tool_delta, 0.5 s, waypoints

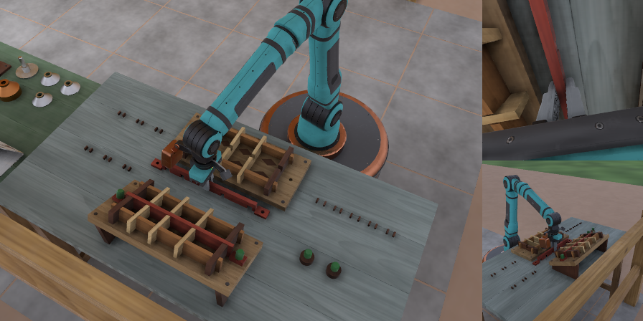R -109 1148 741, 0 100 0, -48 0 -88, 11. Camera 1175, 0 81 59, 100 0 0

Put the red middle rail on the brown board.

R508464416500500500489
